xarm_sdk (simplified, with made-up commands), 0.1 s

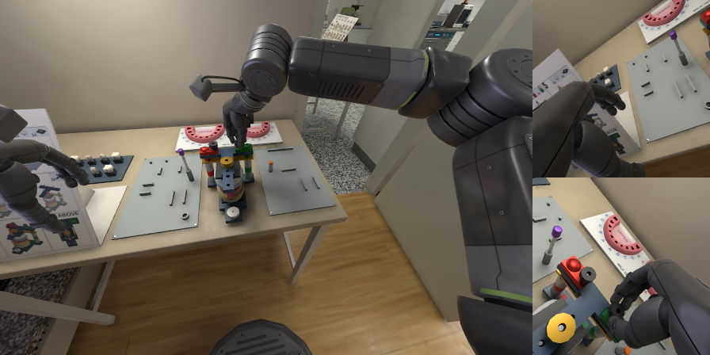R 563 -32 979, -1 0 -100, 94 35 -1, 14, tips 15 33 124, 24 62 125, 6 62 125, -10 40 63, -21 39 57. L 393 248 1013, 1 0 -100, -99 -17 -1, 74, tips 15 -2 124, 24 -91 126, 7 -92 125, -10 -40 66, -21 -39 59. Base. Camera 171 -17 1249, 67 -16 -72, -20 -98 4
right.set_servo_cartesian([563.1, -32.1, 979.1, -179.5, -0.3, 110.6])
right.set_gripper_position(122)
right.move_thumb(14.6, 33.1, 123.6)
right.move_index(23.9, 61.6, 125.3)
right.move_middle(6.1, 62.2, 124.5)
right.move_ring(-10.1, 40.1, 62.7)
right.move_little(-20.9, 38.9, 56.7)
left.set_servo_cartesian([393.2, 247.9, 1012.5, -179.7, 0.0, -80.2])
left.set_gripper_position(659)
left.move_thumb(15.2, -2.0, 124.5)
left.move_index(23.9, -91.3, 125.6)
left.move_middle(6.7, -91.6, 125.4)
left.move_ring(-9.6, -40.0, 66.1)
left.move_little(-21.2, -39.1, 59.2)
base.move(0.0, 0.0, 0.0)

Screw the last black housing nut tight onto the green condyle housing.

right.set_servo_cartesian([563.1, -31.1, 979.2, -179.9, -0.1, 80.6])
right.set_gripper_position(0)
right.move_thumb(16.6, 43.1, 120.6)
right.move_index(22.9, 55.4, 124.0)
right.move_middle(6.0, 58.1, 123.0)
right.move_ring(-10.1, 40.2, 60.3)
right.move_little(-20.0, 39.9, 54.2)
left.set_servo_cartesian([393.6, 248.2, 1012.8, -179.6, 0.0, -80.2])
left.set_gripper_position(661)
left.move_thumb(15.2, -1.6, 124.5)
left.move_index(23.9, -91.4, 125.5)
left.move_middle(6.7, -91.8, 125.4)
left.move_ring(-9.7, -40.0, 66.2)
left.move_little(-21.0, -39.1, 59.2)
base.move(0.1, -0.1, 0.0)
